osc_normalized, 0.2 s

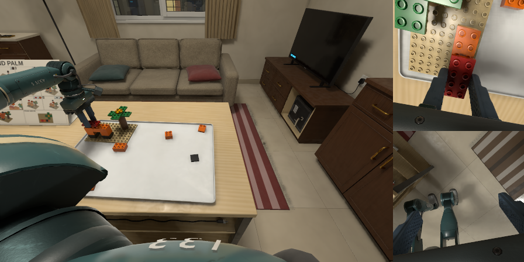R 391 -279 273, 0 0 -100, 0 -100 0, 110. L 321 689 92, 0 0 -100, -90 -44 0, 31. Base. Head 31 41. Camera 102 43 494, 65 39 -66, 51 -86 0

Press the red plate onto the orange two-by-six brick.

[0.000, 0.000, 0.000, 0.000, 0.000, 0.000, -1.00, 0.002, -0.003, -0.020, 0.000, 0.000, 0.000, 1.00, 0.000, 0.000, 0.000, 0.000, 0.000]
